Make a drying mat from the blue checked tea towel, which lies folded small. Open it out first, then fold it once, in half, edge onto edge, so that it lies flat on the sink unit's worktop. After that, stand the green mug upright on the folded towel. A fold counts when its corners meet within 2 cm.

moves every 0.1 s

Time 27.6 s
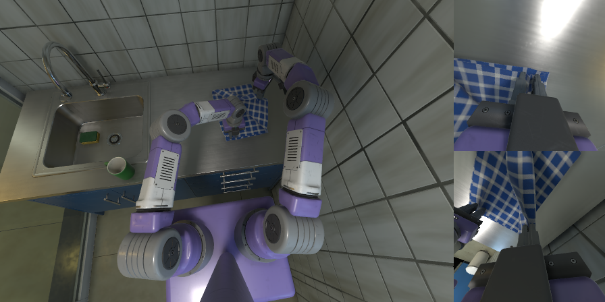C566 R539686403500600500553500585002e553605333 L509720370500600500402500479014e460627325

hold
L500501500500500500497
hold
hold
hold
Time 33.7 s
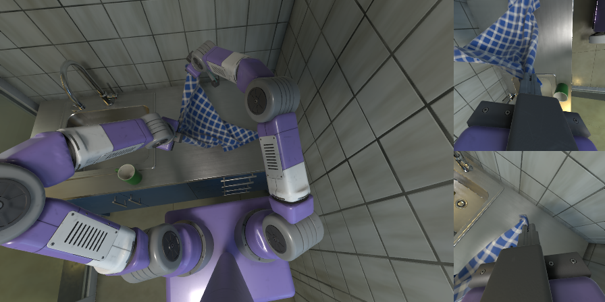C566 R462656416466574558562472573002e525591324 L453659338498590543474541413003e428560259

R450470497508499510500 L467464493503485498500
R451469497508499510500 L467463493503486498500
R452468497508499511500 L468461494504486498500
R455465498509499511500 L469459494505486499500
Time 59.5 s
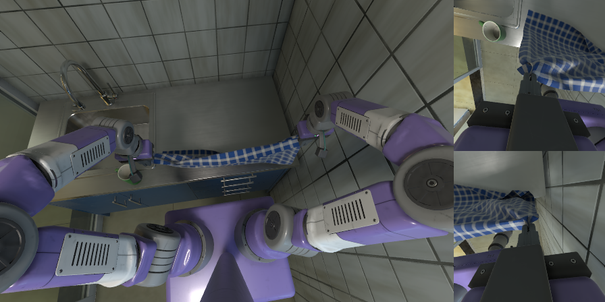C566 R568657331503600509599496514002e570559264 L434658311497600508599502514002e433557247

R502454489503501498500 L502452489504500501500
R501449487504500498500 L502448487505500501500
R501448486504500498500 L502448485505500501500
R501465490503500499500 L502465489503500501500
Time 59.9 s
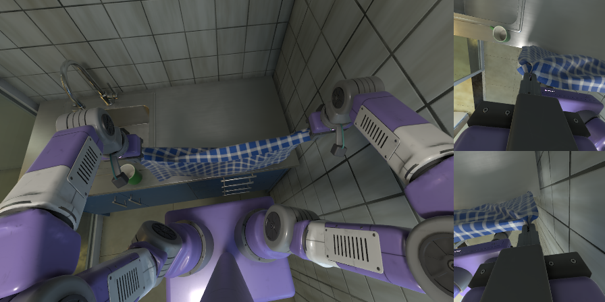C565 R568637326506599514599492514002e567559246 L435638307495599515599503515002e457555230

R501498499502500500500 L500498499501500501500
R500524510 L498524510501500500500
R498535517501500500500 L497535516
R496535523502501500500 L496535522501500500500e474496532
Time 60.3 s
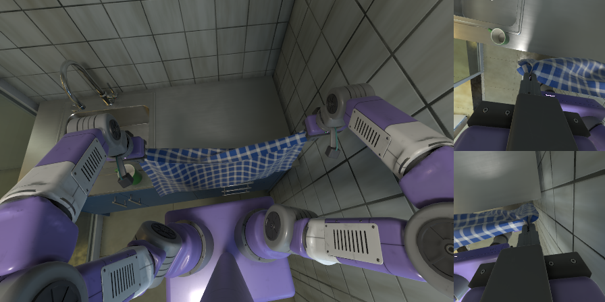C566 R568643328506598516599492514002e567558248 L434644309495598517599503514002e454555232

R495533532503500500500 L495533532503500501500
R495528537504500500500 L495529537504500501500
R495521535504500500500 L496522535
R495516529504500500500 L496515530504500500500e426527523
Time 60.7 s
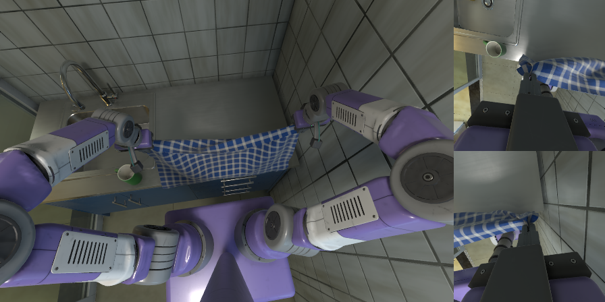C566 R566657344505598521599492513002e569559266 L432657324494598520599503514002e431558248

R495515527504500500500 L495513528505500500500e436531523
R496519533504500500500 L495519535504500501500e449535535
R496525543504500500500 L494525545504500502500e460537543
R494529549504500500500 L494529549505500502500e472537545
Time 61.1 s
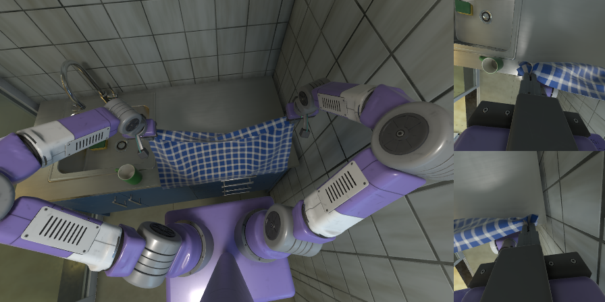C566 R563666360505596526599491513002e571563283 L430666341493596527599503514002e407573263

R493528549505500500500 L493528548505499501500e481535542
R493526546506500500500 L493527546505500501500e488534539
R494525545506500500500 L492526546505500501500e492533537
R495526547505500500500 L492526547505500501500e496533535
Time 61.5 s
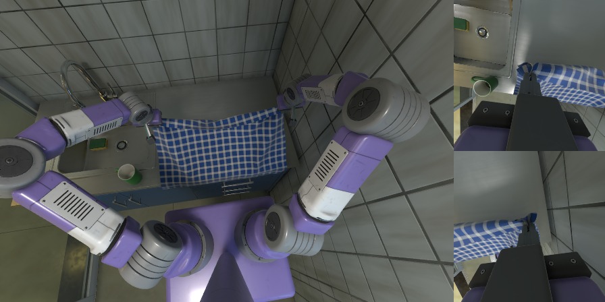C565 R561677379505594533599491512002e569573304 L428677360493594532599503514002e400589282

R494527549505499500500 L492527548505500501500e499533533
R493527548505499500500 L492527547505500501500e502534531
R494525546506500500500 L492525546506500501500e505533529
R495521538505500500500 L492521538505500501500e506528523
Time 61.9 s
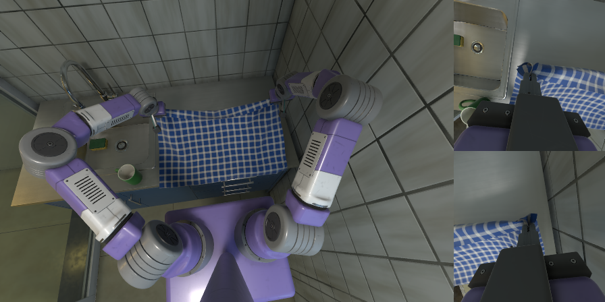C566 R558689399504592539599490513002e566588319 L425690380492592538599503515002e401605296

R496516529504500500500 L494515530504500501500e506522517
R499508516 L496507517
R500502505
hold
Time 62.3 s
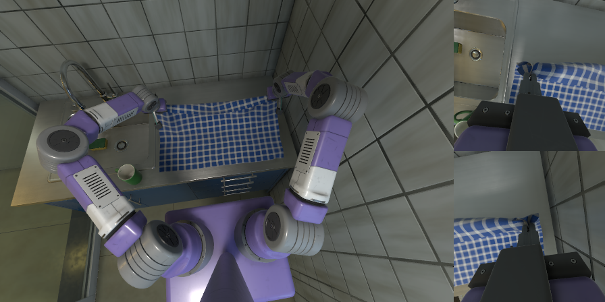C566 R556694407504591542599490512002e564594324 L423694388491591541599503515002e403611300

L499499499
hold
hold
hold
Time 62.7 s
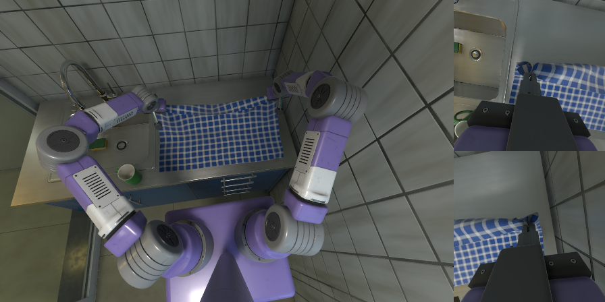C566 R557694407504591542599490512002e564594324 L423694388491591541599503515002e403610300

hold
hold
hold
hold
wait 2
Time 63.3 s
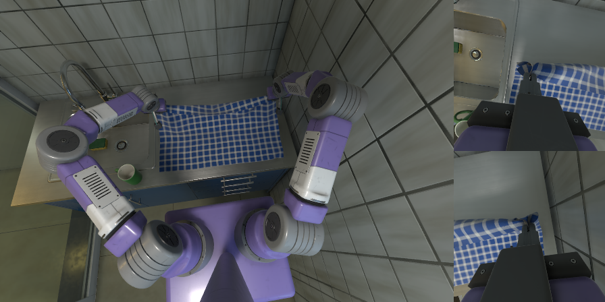C566 R557694407504591542599490512002e564594324 L423694388491591541599503515002e403610300

hold
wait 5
R500509494495500501500 L499510497495500499500
R500519487490500501500 L498520492490500498500
R500528479487500501500 L500527484488500498500
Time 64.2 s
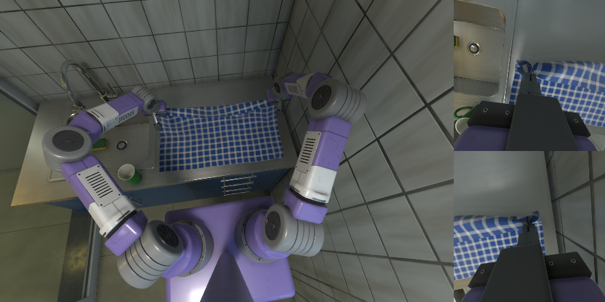C566 R557699403503594533599492513002e565597326 L423699386493594533599503514002e403613302

R500531470487500501500 L501530475487500498500
R503529462489501501500 L502529466489500498500
R505526458492501501500 L504526460492500498500e488507491
R506524457493501501500 L505525457493500498500e487503488
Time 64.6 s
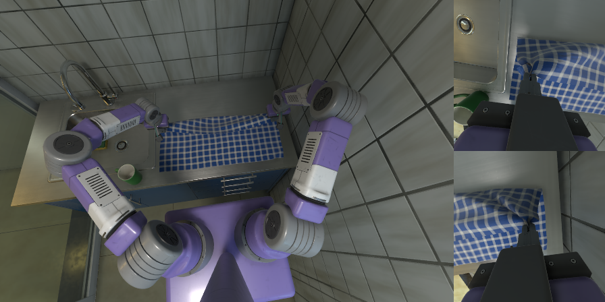C566 R558712387502598518599496513002e568600326 L424712370496598518599502514002e400618301

R505524458493500501500 L505525457493501498500e490502490
R505525458493500501500 L505524458493501499500e491503491
R505524458493501501500 L505524458493500499500
R505524458493501501500 L505524458493500498500
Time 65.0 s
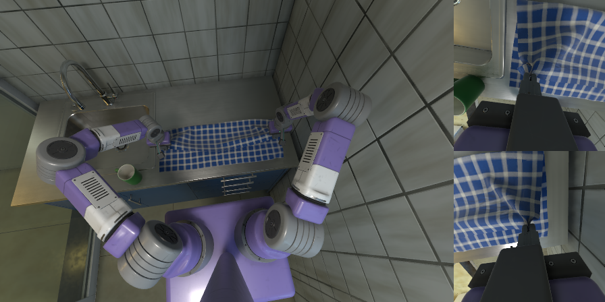C566 R560722368501600508599498513002e570600325 L427723351498600508599501513002e396619297

R504524459493500501500 L504523459494501498500
R504520465494500500500 L504520465495500499500
R504514474496501500500 L503515474496500499500e495508496
R501507486 L502508486497500499500
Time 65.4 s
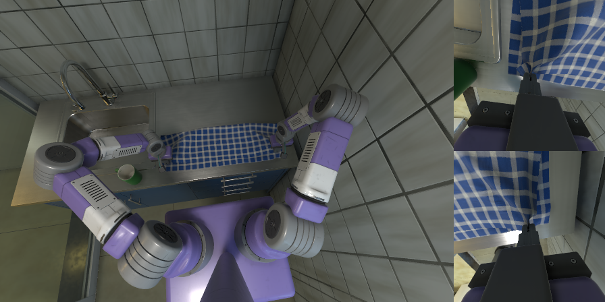C566 R562730354500600501599500512002e570602327 L428731338500600501599500512002e394621294

R500502495499500500500
hold
hold
hold
hold
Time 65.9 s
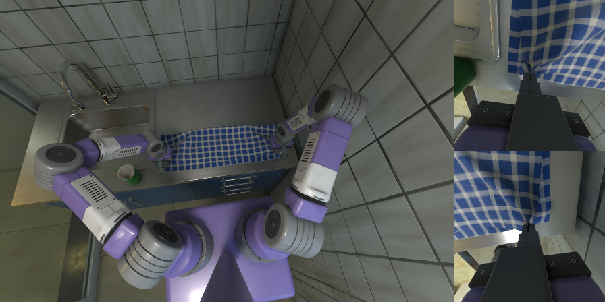C566 R562731354500600500599500512002e570602327 L428731337500600500599500513002e393622294

R500504498501500496500 L500503498500500504500
R501507496501500491500 L500506495499500509500
R501509494501500487500 L500509493498500513500
R501510493501500485500 L500510491498500516500
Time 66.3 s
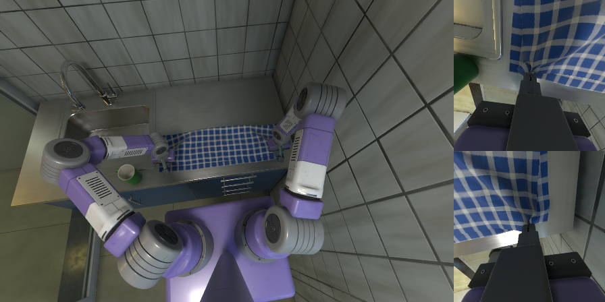C566 R562733353509600501599491512002e555603331 L428733336491600499599509513002e397622299

R502510493502500484500 L500510491498500516500
R503509494502499486500 L501510492498500513500
R503510497 L500512495499500507500
R501513498500500499500 L500513497500500501500
